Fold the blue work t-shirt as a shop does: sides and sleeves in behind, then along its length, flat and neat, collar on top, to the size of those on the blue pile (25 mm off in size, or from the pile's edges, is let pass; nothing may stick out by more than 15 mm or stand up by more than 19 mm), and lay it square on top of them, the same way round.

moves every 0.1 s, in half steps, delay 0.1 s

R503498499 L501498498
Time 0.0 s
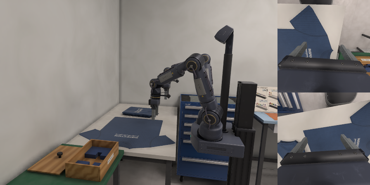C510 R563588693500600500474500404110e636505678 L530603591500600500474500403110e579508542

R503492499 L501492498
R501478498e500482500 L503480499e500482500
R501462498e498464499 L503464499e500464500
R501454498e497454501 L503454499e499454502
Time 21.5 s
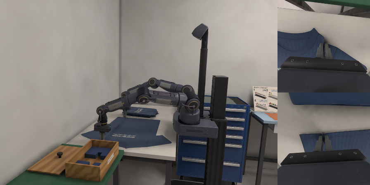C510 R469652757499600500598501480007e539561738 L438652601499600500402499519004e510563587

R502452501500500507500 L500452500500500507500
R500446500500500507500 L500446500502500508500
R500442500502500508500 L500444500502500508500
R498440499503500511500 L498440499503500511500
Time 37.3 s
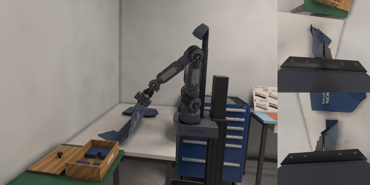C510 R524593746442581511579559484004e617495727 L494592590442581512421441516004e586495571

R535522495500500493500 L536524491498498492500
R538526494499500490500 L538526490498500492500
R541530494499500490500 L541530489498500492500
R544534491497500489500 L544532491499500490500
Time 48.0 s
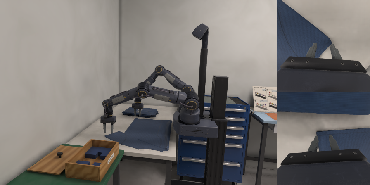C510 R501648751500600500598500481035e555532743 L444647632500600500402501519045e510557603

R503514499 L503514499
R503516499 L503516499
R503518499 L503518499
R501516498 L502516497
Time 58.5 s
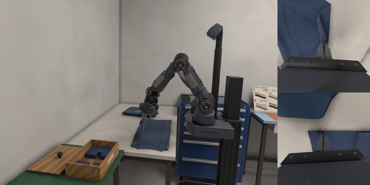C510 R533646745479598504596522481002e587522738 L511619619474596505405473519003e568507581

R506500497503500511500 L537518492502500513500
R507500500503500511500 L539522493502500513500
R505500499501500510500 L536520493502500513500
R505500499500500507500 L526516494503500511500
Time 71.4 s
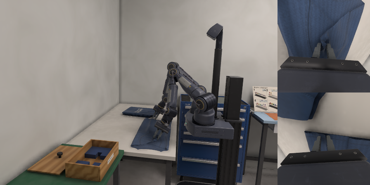C510 R541651743457590509588544483024e582522731 L535650614456590508412456517025e572534653

R506498497498500492500 L505496499498500492500e501482487
R506498497499500490500 L508498498499500490500
R511500497498500487500 L514500496498500487500
R515500495497500482500 L522502494498500480500
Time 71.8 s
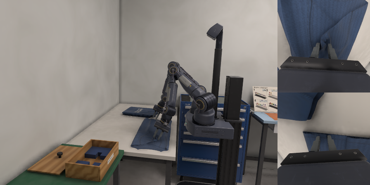C510 R543651743462592507591539482024e584521732 L536649614462592507409462518026e571530650

R522500494496500475500 L529502494494500474500
R525500493495500472500 L533502491494500474500
R527500493494500474500 L533500491494500474500
R527500493494500478500 L536500491494500478500
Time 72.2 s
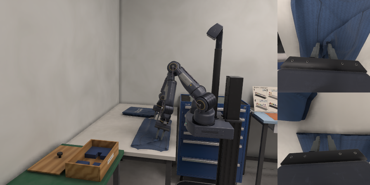C510 R547651742479598504596522481024e586520735 L542650613479598504404479519026e568521638

R529500494496500484500 L535498492496500484500e484476433
R529500494497500485500 L539502493497500485500e488488456
R526498494498500487500 L533500491499500486500e491492467
R517496494499500490500 L523500492499500490500e498498492
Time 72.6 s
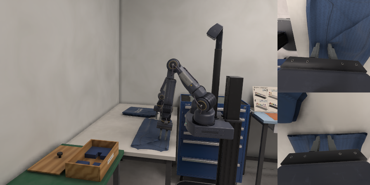C510 R552651741491600502598509481024e589521738 L549650611491600501402491519026e565515624

R511494497498500492500 L515496495500500493500e507500516
R506490497499500495500 L512490500499500495500e519500532
R505482499500500496500 L508482498499500495500
R506474497 L506474497
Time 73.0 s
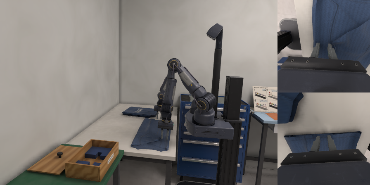C510 R554650740496600501598504481024e589520738 L551648611496600501402496519026e566514625

R504468498499500497500 L506470497499500497500
R504462498499500497500 L505464499499500497500
R503460499499500497500 L504462498499500497500
R504466498499500497500 L503466499499500497500
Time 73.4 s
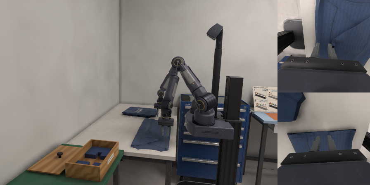C510 R555643740498600500598502481024e593516737 L552642611498600500402499519026e574512631

R501474498499500497500 L501474498499500497500
R501486498 L501486498
hold
hold
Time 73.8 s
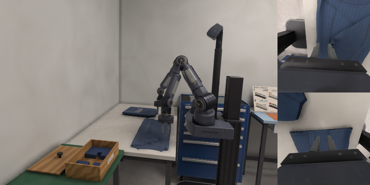C510 R555639740500600500598500481024e597514737 L552637611500600500402500519026e580510635

R501498498 L496500500500500500497
L490500501500500500495
L485500503
L482502503
L478504506
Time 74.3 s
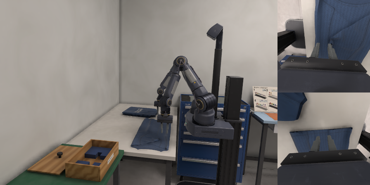C510 R555639740500600500598500481024e597514737 L550638611500600500402500519026e580511636

L474506506502500501490
L472508505
L471510506
L473510507
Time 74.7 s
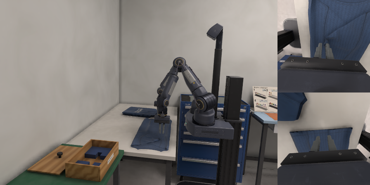C510 R555639740500600500598500481024e597514737 L545639612500600500402500519011e577514637

L474512506500500500497
L475518504
L475522504
L480526502
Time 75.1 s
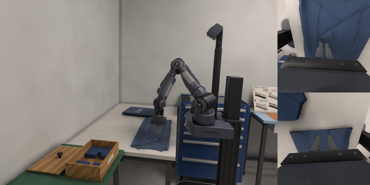C510 R555639740500600500598500481024e597514737 L539642614500600500402500519006e573518639

L487528502
L495528501
L499526497500500500504
L502524497500500500504
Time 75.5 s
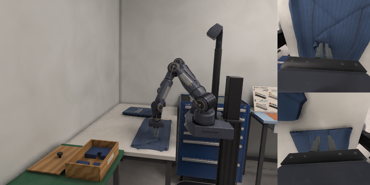C510 R555639740500600500598500481024e597514737 L535648615500600500402500519006e568523640

L501522498500500500504
L501516498500500500504
L501512498500500500496
L503506499
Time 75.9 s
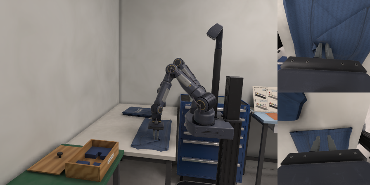C510 R555639740500600500598500481024e597514737 L535652615501600500402501519010e565526639

hold
hold
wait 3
L501502498
L501504498502500501509
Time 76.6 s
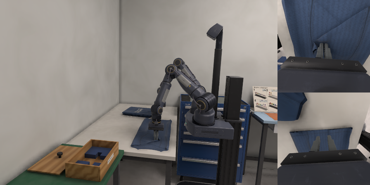C510 R555639740500600500598500481024e597514737 L536653615501600500402501519003e564526639

L505502499
L509502496500500500517
L512502495
L512502495500500500521
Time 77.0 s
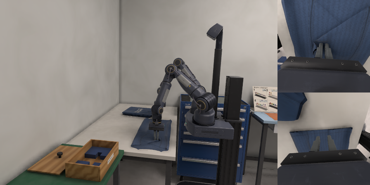C510 R555639740500600500598500481024e597514737 L536653614500600500402500519014e564526638

L511502497
L511502497500500500508
L512502495
L512502495500500500509
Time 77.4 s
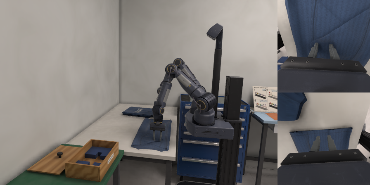C510 R555639740500600500598500481024e597514737 L538653614500600500402500520035e564525638

L512502495
L511502497500500500508
L514502496
L512502495500500500508
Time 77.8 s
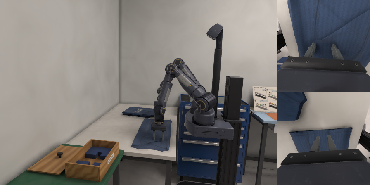C510 R555639740500600500598500481024e597514737 L540653614500600500402500520052e564524637

L512502495
L509502496
L509502496
L506498497
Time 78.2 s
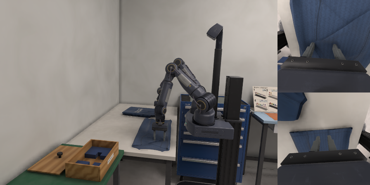C510 R555639740500600500598500481024e597514737 L542653613500600500402500520059e564523636

L504490498
L502478497
L503464495
L502454497
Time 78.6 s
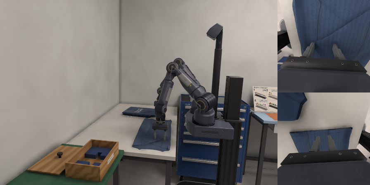C510 R555639740500600500598500481024e597514737 L542650613500600500402500520060e566522636

L503450495
L503452495
L503460495
L500468496
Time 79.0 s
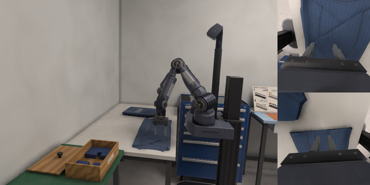C510 R555639740500600500598500481024e597514737 L543641612500600500402500520060e574516638

L501482498
L501494498
hold
hold
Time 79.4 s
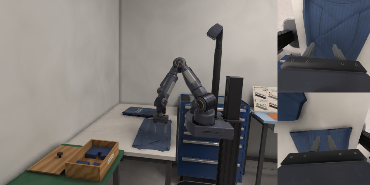C510 R555639740500600500598500481024e597514737 L543637612500600500402500520060e578514638

R501498498500504500500
R497498498500508500500
R494498499500512500500
R491500499500514500503
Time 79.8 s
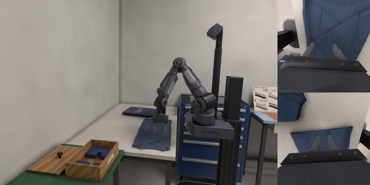C510 R554639740500600500597500477024e596514737 L543638612500600500402500520060e578514638

R489500498500518500500
R488500497500520500504
R488498497500524500500
R485500498502526501500
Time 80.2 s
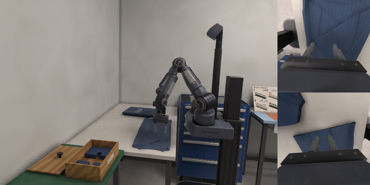C510 R552639740500600500593500464028e595514736 L543638612500600500402500520060e578514638

R482500499502530501500
R480500498500532500504
R480500498500532500500
R480500498500532500500
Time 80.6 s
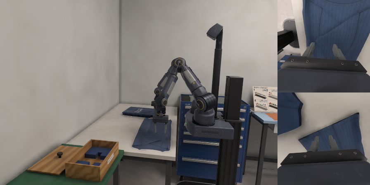C510 R548639740500600500584500445032e592515734 L543638612500600500402500520060e578514638

R481500496500532500500
R483500497500532500504
R482500499500532500500
R480500498500532500500
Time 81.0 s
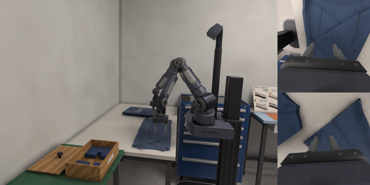C510 R544640740500600500571500429036e588516732 L543638612500600500402500520060e578514638

R480500498502532501500
R480500498502532501504
R481500496500530500500
R482500499500532500500
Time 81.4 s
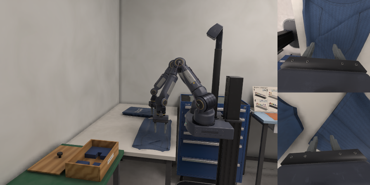C510 R539640740500600500551500414040e585518729 L543638612500600500402500520060e578514638

R480500498500532500500
R480500498500532500504
R482500499500532500500
R480498498500532500500
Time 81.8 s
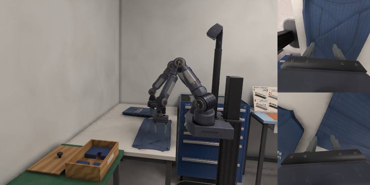C510 R535641740500600500529500404044e582519727 L543638612500600500402500520060e578514638

R481500496500532500500
R480500498502532501503
R482500499502530501500
R483500497500528500500
